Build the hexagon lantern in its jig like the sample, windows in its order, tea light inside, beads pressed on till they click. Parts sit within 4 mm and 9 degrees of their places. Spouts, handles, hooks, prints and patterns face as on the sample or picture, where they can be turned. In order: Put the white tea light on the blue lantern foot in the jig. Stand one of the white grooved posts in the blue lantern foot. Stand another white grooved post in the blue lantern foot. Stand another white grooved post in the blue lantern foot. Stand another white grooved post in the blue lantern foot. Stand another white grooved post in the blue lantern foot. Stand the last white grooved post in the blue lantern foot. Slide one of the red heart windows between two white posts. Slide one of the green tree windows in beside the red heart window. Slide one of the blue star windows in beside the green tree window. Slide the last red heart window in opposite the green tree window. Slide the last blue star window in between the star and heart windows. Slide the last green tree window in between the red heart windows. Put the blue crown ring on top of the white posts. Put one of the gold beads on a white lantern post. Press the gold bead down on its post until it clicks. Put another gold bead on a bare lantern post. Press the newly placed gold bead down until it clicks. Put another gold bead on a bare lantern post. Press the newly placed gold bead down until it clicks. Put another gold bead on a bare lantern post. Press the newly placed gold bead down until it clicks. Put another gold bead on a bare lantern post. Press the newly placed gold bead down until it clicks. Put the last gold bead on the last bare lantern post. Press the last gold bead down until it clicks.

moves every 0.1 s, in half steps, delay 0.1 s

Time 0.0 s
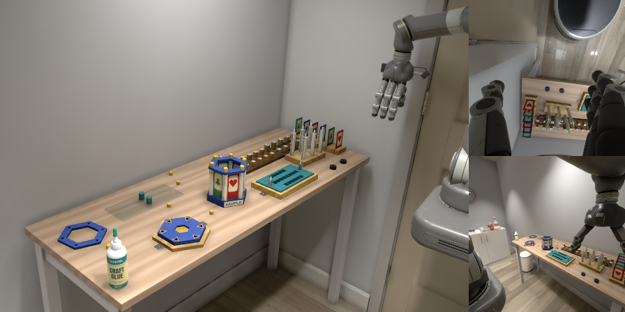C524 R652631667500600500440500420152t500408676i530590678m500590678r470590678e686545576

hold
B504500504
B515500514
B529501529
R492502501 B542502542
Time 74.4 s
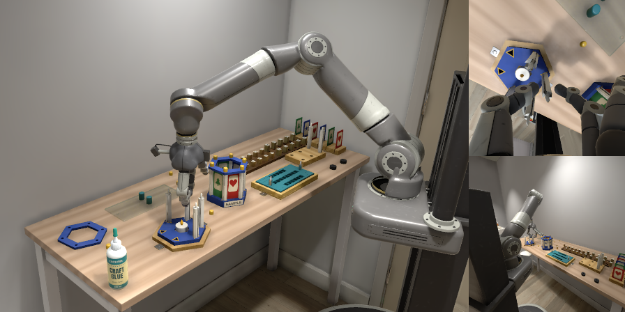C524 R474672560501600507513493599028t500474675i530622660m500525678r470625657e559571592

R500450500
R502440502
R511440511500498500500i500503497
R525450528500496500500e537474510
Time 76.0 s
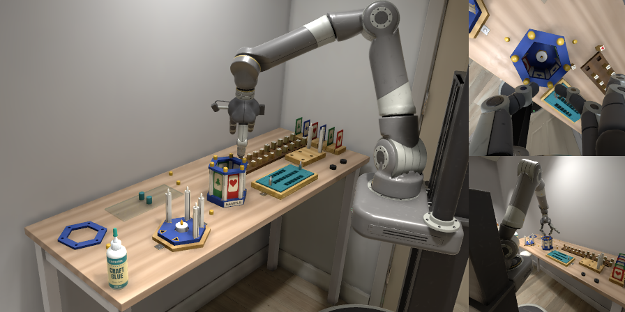C524 R517653612499600506500494600028t500474675i530616665m500525678r470625657e609547598

R565504588502496498500e542492496
R565502588502496498500i500505496e538494498
R565502586500496500500i500505496
R565504586500496500500i500505496
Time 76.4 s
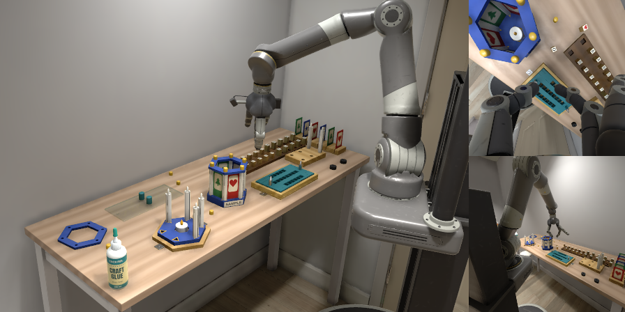C524 R530653629499600507497493600028t500474675i530619662m500525678r470625657e616545597

R565504588500496498500i500504496
R563502588500496498500e530506519
R563504590502496500500e530510523
R565504590502496500500e529510525
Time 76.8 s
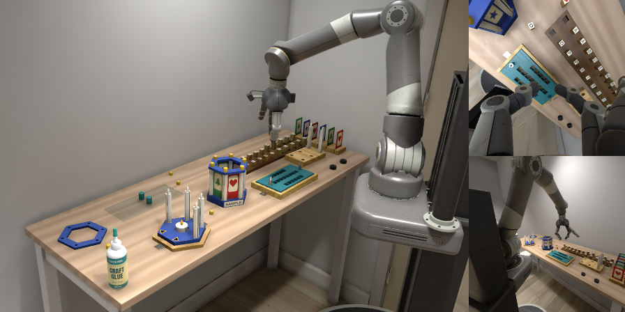C524 R544654649499600506494494600028t500474675i530624658m500525678r470625657e623546599

R563502588e527512527
R563504586500498498500e527516531
R565504588500496498500e527518533
R563504588502496500500e525520534
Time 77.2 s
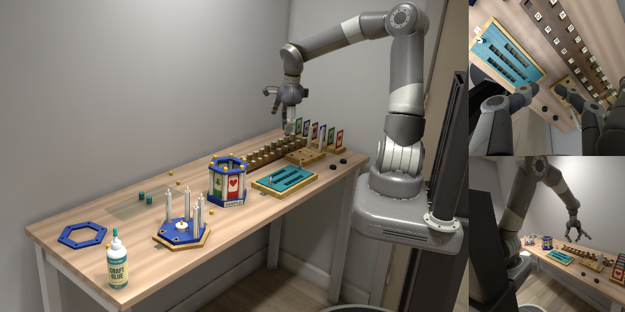C524 R558655668499600506491494599028t500474675i530624657m500525678r470625657e629549606

R563504588502496500500e526522536
R563504588e524526538
R561504590500498500500e522528540
R561506588500496500500e520532542
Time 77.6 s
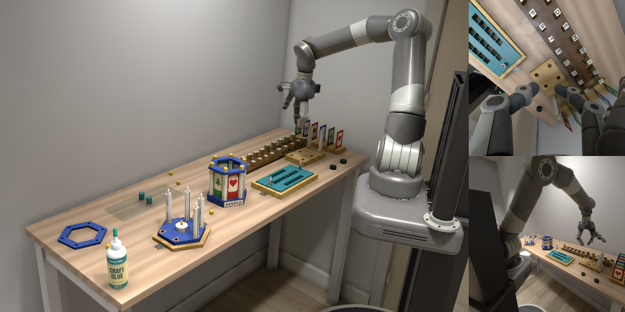C524 R572656688499600506489494599028t500474675i530624657m500525678r470625657e635554614

R561506586e520532540
R558508581502498498500e516532539
R542510562e511528531
R526510540
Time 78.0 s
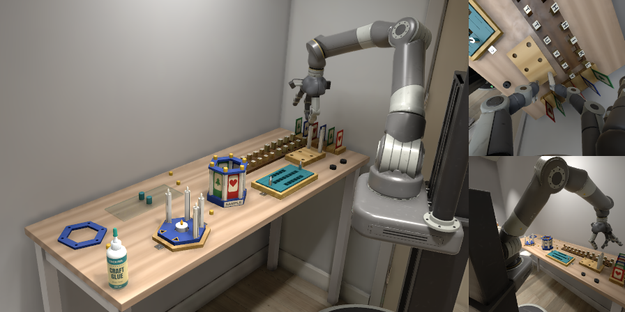C524 R585657707499600505486495599028t500474675i530624657m500525678r470625657e640561623

R514506519
hold
hold
hold
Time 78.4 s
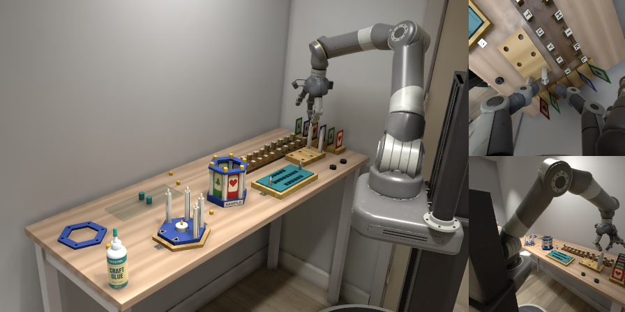C524 R588659710499600506486494599028t500474675i530624657m500525678r470625657e640564626

hold
R498514500
R498528498
R500536498
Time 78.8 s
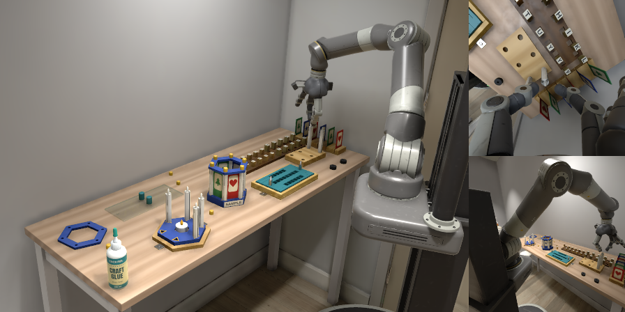C524 R588661710499600506487494599028t500474675i530624657m500525678r470625657e640564627

R500534500
R500530500
R500528500
R500524498
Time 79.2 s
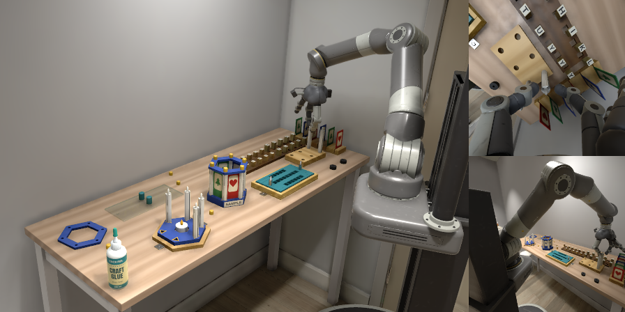C524 R588669710499600506486494599028t500474675i530624657m500525678r470625657e641567629

R500520498
R500510500
hold
hold
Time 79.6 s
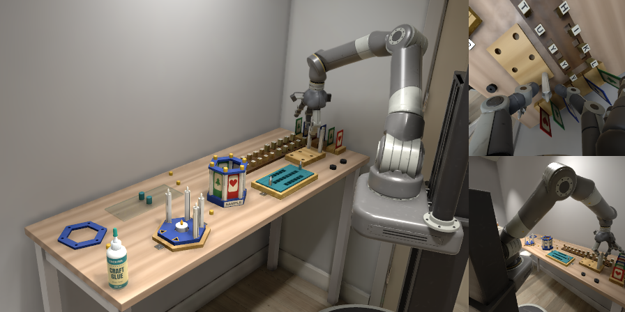C524 R588672710499600506486494599028t500474675i530624657m500525678r470625657e641567630

R500500500t500503500m500496500
Rt500510500m500490500
Rt500506498i500498502m500490497r500499501
Rt500501500i500501500m500498500r500500499
Rt500502500m500497499
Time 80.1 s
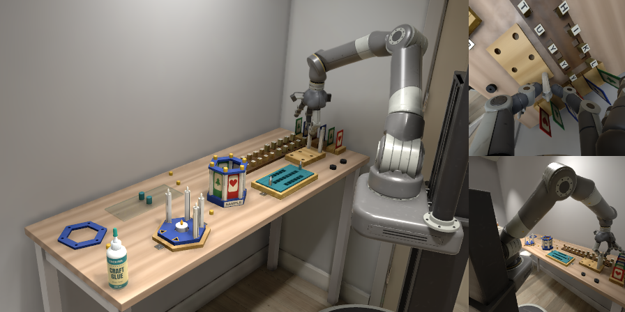C524 R588672710499600506486494599014t500479675i530624658m500517677r470625657e641568630

Rt500513496i500496503m500481493r500498502
Rt500523490i500493506m500466482r500496503
Rt500527487i500491507m500461477r500494505
Ri500494505m500462478r500492506
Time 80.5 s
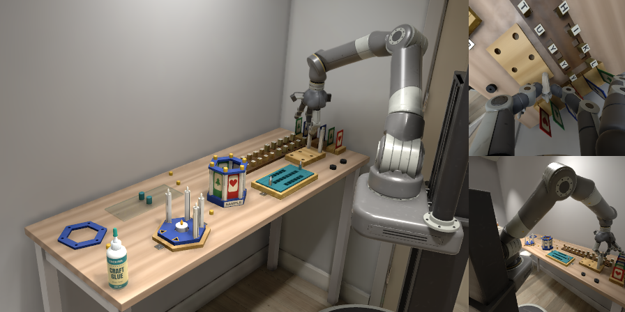C524 R588672710499600506486494599010t500481675i530617664m500515676r470619662e641568630

Ri500495503r500492506
Ri500498502r500493505
Ri500497502r500493505
Ri500494504
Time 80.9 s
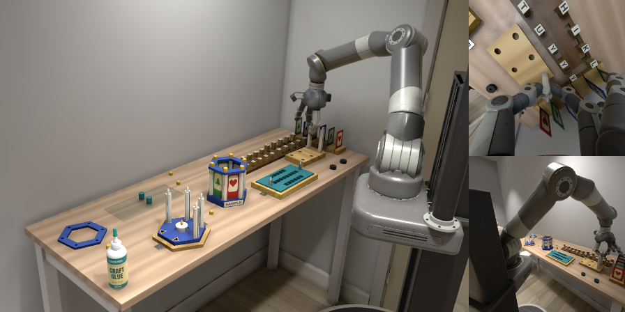C524 R588672710499600506486494599010t500482674i530610669m500515676r470610669e641568630

R500494500
R500468500t500525488i500497502r500500499
R498440496500498500500e504482479
R490428483500494500500r500501499
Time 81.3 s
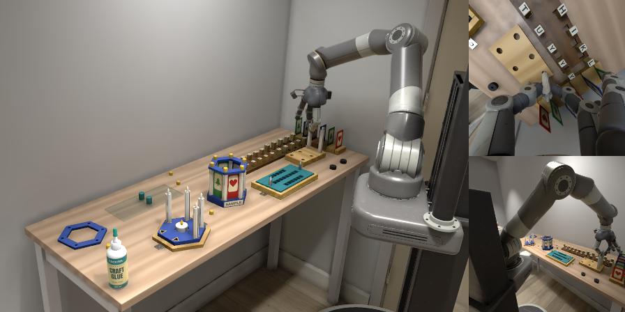C524 R587667710499600506486494599010t500482674i530605672m500515676r470606672e640566629

R480430466500492500500i500501499r500494503
R464436445500490500500
R453444428500488500500i500500499
R446454419498486500500i500497501m500462479r500495502e487464451
